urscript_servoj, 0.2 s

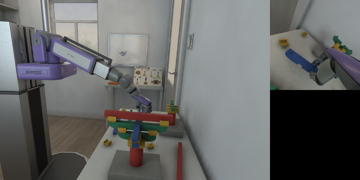R joints 19 68 67 16 -33 -26, 643 -157 807, 0 0 -100, 100 -7 0, 15, tips 15 32 121, 23 62 123, 7 62 122, -8 29 65, -17 31 56. Torso joints 711. Base. Camera 539 -983 1149, 5 97 -23, 100 -5 4
servoj([0.3300, 1.1900, 0.067, 0.2854, -0.5788, -0.4470])
rq_move(214)
set_thumb([0.015, 0.032, 0.121])
set_index([0.023, 0.062, 0.123])
set_middle([0.007, 0.062, 0.122])
set_ring([-0.008, 0.029, 0.065])
set_little([-0.017, 0.031, 0.056])
set_torso([0.711])
set_base([0.000, 0.000, 0.0000])

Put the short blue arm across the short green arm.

servoj([0.3316, 1.2202, 0.061, 0.2759, -0.6089, -0.4348])
rq_move(255)
set_thumb([0.017, 0.049, 0.115])
set_index([0.022, 0.053, 0.121])
set_middle([0.006, 0.053, 0.119])
set_ring([-0.008, 0.028, 0.064])
set_little([-0.017, 0.031, 0.057])
set_base([0.000, 0.000, 0.0001])
